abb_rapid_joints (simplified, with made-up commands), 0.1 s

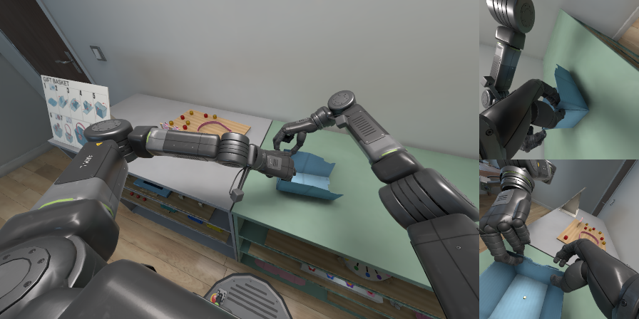R joints 81 3 -61 37 111 -89 -58, 538 42 106, -32 16 -93, -7 98 19, 24, tips 15 27 124, 24 66 125, 6 66 125, -10 40 66, -21 39 60. L joints 82 46 -87 125 51 -45 -1, 441 34 91, 52 -5 -85, -10 99 -12, 0, tips 15 -41 122, 23 -56 124, 6 -56 124, -10 -43 56, -22 -42 51. Torso joints 280. Base. Head 22 44. Camera 95 31 510, 63 27 -73, 37 -93 -2
T_ROB_R: MoveAbsJ [81.2,2.8,-61.4,36.8,110.7,-89.0,-57.8], v10, fine, tool0;
T_ROB_R: g_MoveTo 23.7;
T_ROB_R: Set_thumb [14.8,27.1,124.4];
T_ROB_R: Set_index [24.0,66.0,125.1];
T_ROB_R: Set_middle [6.0,65.7,124.8];
T_ROB_R: Set_ring [-9.7,39.9,66.0];
T_ROB_R: Set_little [-21.2,38.9,59.6];
T_ROB_L: MoveAbsJ [81.9,45.5,-86.9,125.1,50.9,-44.7,-1.3], v10, fine, tool0;
T_ROB_L: g_MoveTo 0.0;
T_ROB_L: Set_thumb [15.1,-41.4,122.4];
T_ROB_L: Set_index [22.9,-55.6,123.9];
T_ROB_L: Set_middle [6.0,-56.2,123.7];
T_ROB_L: Set_ring [-10.1,-43.0,56.3];
T_ROB_L: Set_little [-22.1,-41.7,51.1];
Set_torso [279.6];
Set_base [0.0,0.0,0.0];
Set_head [21.7,43.8];

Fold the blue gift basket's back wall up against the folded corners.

T_ROB_R: MoveAbsJ [80.4,2.7,-61.4,36.7,110.2,-88.5,-58.5], v80, fine, tool0;
T_ROB_R: g_MoveTo 23.3;
T_ROB_R: Set_thumb [15.2,27.7,124.2];
T_ROB_R: Set_index [24.0,65.5,125.1];
T_ROB_R: Set_middle [5.9,65.1,124.5];
T_ROB_R: Set_ring [-9.8,39.8,66.0];
T_ROB_R: Set_little [-20.9,38.9,59.6];
T_ROB_L: g_MoveTo 0.6;
T_ROB_L: Set_thumb [16.0,-46.8,120.6];
T_ROB_L: Set_index [22.4,-52.9,122.7];
T_ROB_L: Set_middle [5.4,-52.8,121.6];
T_ROB_L: Set_ring [-9.8,-42.5,56.9];
T_ROB_L: Set_little [-21.8,-41.7,51.0];
